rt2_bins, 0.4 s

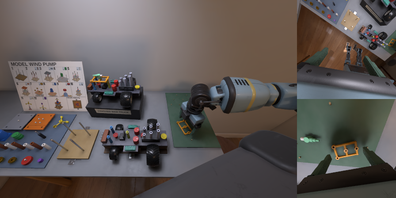R 405 -321 46, 0 0 -100, -100 1 0, 99. L 367 225 464, 0 0 -100, 0 -100 0, 110. Base. Head -20 45. Camera 189 -28 535, 67 -24 -71, -34 -94 0

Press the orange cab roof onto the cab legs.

0 128 128 115 128 128 129 26 128 128 128 128 128 128 0 128 128 128 128 128
